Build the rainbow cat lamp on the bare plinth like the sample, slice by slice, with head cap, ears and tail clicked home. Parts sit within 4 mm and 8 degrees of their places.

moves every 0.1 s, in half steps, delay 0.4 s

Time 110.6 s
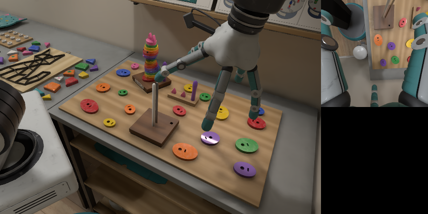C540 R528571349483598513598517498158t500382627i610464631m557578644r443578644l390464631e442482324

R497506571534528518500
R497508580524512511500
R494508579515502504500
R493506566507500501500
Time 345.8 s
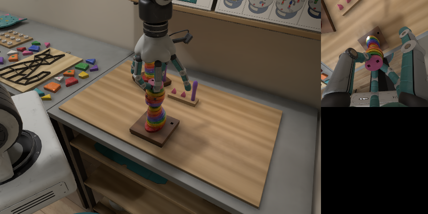C540 R497591383500600501455501411029t500474644i589471645m512518645r489517643l411471645e428480326

R500494496r521469473
hold
hold
hold
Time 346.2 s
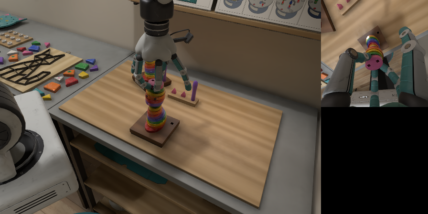C540 R497590383500600500455500411030t500474644i589471645m512518646r488518645l411471645e428481326

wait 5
Rt500533478m482473478r519473478
Rt500515493m492487493r509487493
Rt500499500m500500501r500499500
Rm500501500r499500500
Rt500500499r500500499
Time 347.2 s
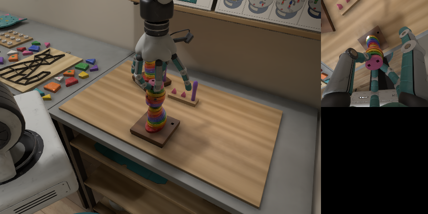C540 R497590383500600500455500411030t500474644i589471645m512519646r488518645l411471645e428480326

Rt500500499m500500499r500500499
Rt500498500i503499499m502502499r499502499l497499499
Rt500498500r499502499
Rr499502499
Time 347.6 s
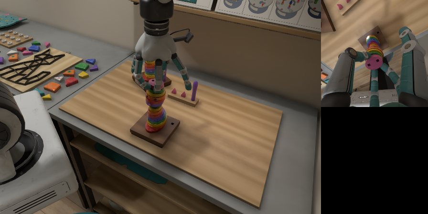C540 R497590383500600500455500411035t500471645i589471645m513520647r487519646l411471645e427480326

Rt500499500i507497495m503503500r497503500l492497496
Rt500499501i511496493m503503500r497504501l487496492
Ri512496492r497504501l487496492
R499498498500498500500i512496491m502502500r498503501l487496491
R502486499500494500500t500501501i511496491m502501501l490497492
R503470503500486500500r499501501l493498494
R507460510501472497500
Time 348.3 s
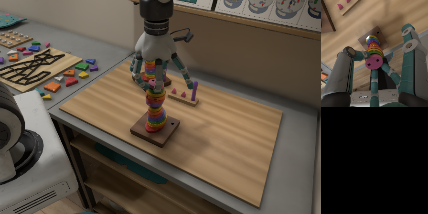C540 R497590383500600500455500411042t500469645i597469641m516524646r484523645l403468641e427480325

R510456518501458497500l496499496
R515458526499446498500i501500499l496499496
R521466534500438500500
R524476540500434500500
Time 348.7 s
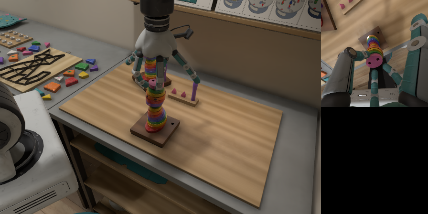C540 R498587383500600500460500408046t500469647i610464631m518526647r482525646l391464632e427480325

R524484542499432498500
R522492541501430497500
R521500539502430499500
R520508537502430499500
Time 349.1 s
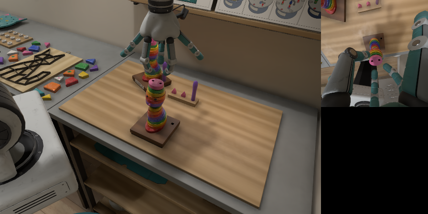C540 R501578389501600500497500400047t500469647i612464630m519526647r482526647l390465632e428480326

R519512535503428497500
R519514533504428498500
R518516532504430498500
R517522530502430499500
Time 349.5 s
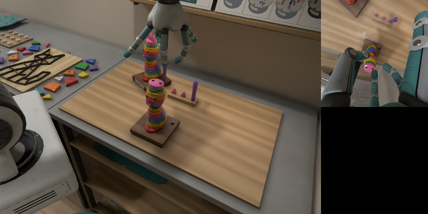C540 R506576399502600501548500412046t500469647i612464629m519526647r482526647l390465632e434482332

R514526529502428499500
R512530528504428498500
R511532526504430500500
R510534524503430501500
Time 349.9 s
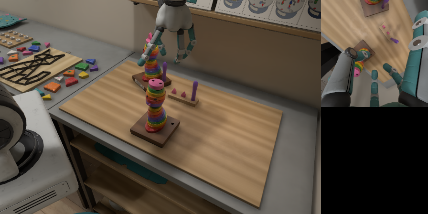C540 R510580407502600504586500449046t500469647i612464629m519526647r482526647l390465632e440483338

R508536525502430499500
R506540524503430501500
R506544524503430501500
R506550524503432501500
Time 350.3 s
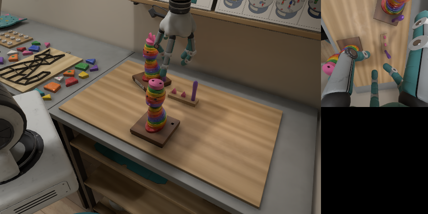C540 R513587414500600506600500500046t500469647i612464629m519526647r482526647l390465632e445486344

R503554527503436501500
R502562530503450501500
R503572532502466499500
R504574529502482499500
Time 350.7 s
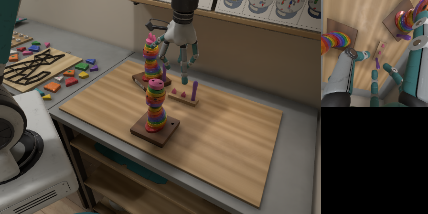C540 R515596420496600506586501551046t500469647i612464629m519526647r482526647l390465632e452491351

R502568525
R499554518
R498542512
R499524503
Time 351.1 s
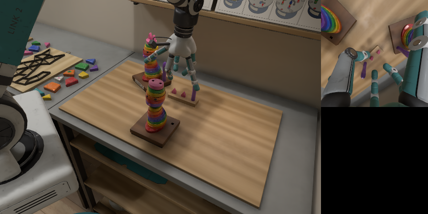C540 R516610427493600505561501579046t500469647i612464629m519526647r482526647l390465632e458498359

hold
hold
hold
R501512497t500501500m499499500r501499500l497499497
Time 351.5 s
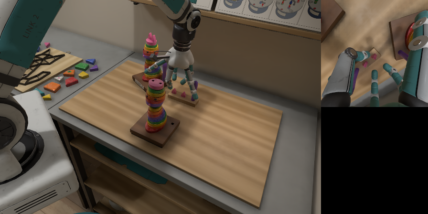C540 R516623431493600505559500581046t500469647i612464629m519526647r482526647l390465632e463504365

R501526497t500505500m497496500r503496500
R499528498r503495500
R499520498t500505500m497495500r503495500
R499512498t500505500m496495500r503495500
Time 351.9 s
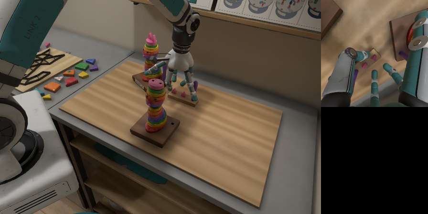C540 R516624431493600505559500581046t500469647i612464629m519526647r482526647l390465632e463504366

R499506498t500505500m497495500r503495500
Rt500505500m496495500r503495500
Rt500505500m496495500r504495500
Rt500505500m496495500r504495500
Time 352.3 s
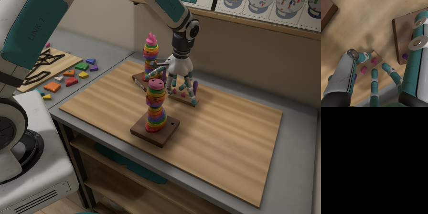C540 R516630432493600505559500581037t500474647i612464629m516522647r484522647l390465632e465507368

Rt500505500m496495500r504495500
Rt500505500m496495499r504495499
Rt500505500m496495499r504495499
Rt500505500m496495500r504495500
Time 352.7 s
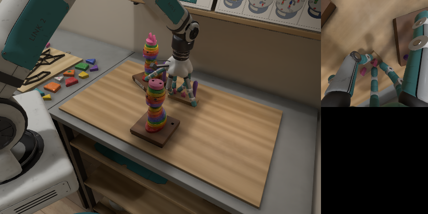C540 R516631432493600505559500581024t500480647i612464629m512517647r488516647l390465632e465507368

Rt500506500m497496500r503496500
Rt500506497m497495497r503495497
Rt500518487i496501504m490486488r510486488l500500499
Rt500528476i494502505m484478479r516478479l503501502
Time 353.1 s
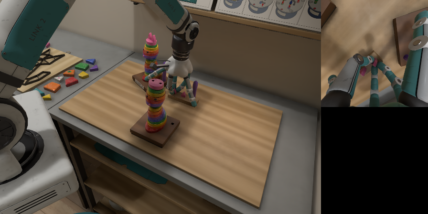C540 R516631432493600505559500581011t500486647i612464629m508511647r492511647l390465632e465507368

Rt500531474i494502505m483477478r517477478l505501504
Ri494502505l505501504
R500496496t500530476i494502505l503501502
R500490496i494502505l502501501
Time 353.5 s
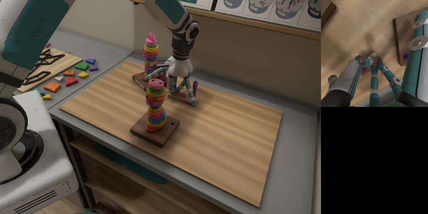C540 R516631432493600505559500581007t500488647i612464630m507509647r493509647l391465632e465507368

R499484498t500529477i494502504m484477479l502501501
R499478498i494502504l504501502
R498472496l506502504
R498460490i495502503l506502504
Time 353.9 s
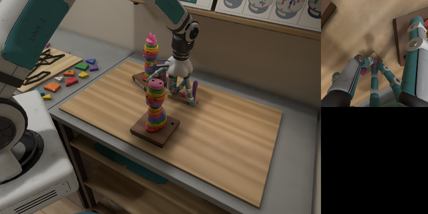C540 R516631432493600505559500581005t500489646i605466636m506509646r494508646l398467639e465507368

R495446483
R489430470
R482418458i497501502r516477479
R477410447
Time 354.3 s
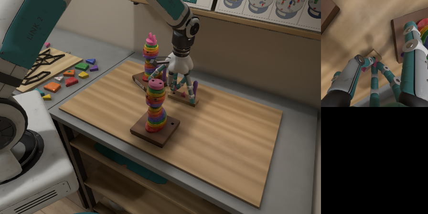C540 R516626432493600505559500581005t500489646i598468641m506508646r494508646l402468641e464505366

R476406438
R473408431
R469412428i500500499l500500499
R466416425
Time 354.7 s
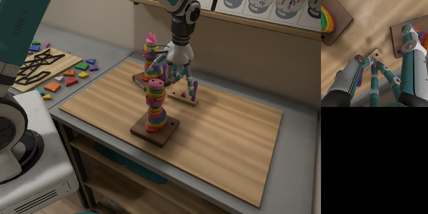C540 R514612426493600505559500581005t500489646i594470643m506508646r494508646l406470644e458497359

R465420423
R465432423i497501501l503501501
R465446428
R467466433
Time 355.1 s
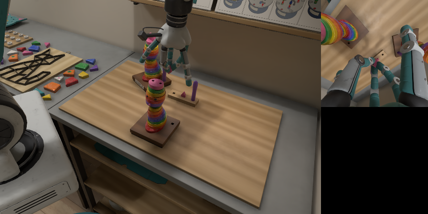C540 R508593412493600506559499581005t500489646i592470644m506508646r494508646l407470644e446487344

R470486441
R479506457
R488516472
R496512486
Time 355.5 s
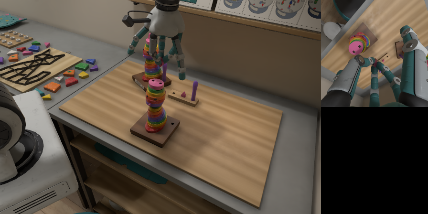C540 R500578396493600506559499581005t500489646i591471644m506508646r494508646l409470644e432481330

hold
hold
hold
R503510497502486499500
